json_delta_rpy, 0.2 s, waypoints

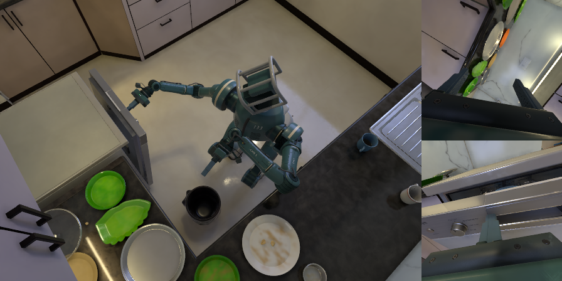R 453 -625 766, 98 -8 -18, -8 -100 -1, 0. L 503 45 1017, 94 1 -33, 32 23 92, 98. Base. Camera 777 324 2158, -32 -29 -90, -67 75 0

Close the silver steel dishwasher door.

{"right": {"position": {"x": 76.0, "y": -13.0, "z": 17.0}, "rotation": {"roll": -1.1, "pitch": -6.2, "yaw": -0.4}}, "left": {"position": {"x": 0.5, "y": 0.2, "z": 0.8}, "rotation": {"roll": -0.1, "pitch": 0.2, "yaw": -0.1}}, "base": {"forward": -0.7, "left": 0.0, "turn_left": 0.0}}
